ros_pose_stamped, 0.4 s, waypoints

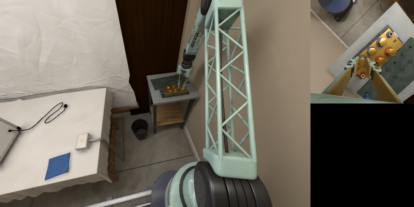R 846 -244 88, 0 0 -100, 78 62 0, 28. Camera 55 194 859, 63 -13 -77, -20 -98 0
pose: {position: {x: 0.8463, y: -0.2439, z: 0.0882}, orientation: {x: 0.435, y: 0.901, z: 0.000, w: 0.001}}
gripper: {position: 0.0281}

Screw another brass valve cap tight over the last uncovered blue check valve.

pose: {position: {x: 0.8453, y: -0.2428, z: 0.0881}, orientation: {x: 0.705, y: 0.710, z: 0.000, w: 0.002}}
gripper: {position: 0.0186}
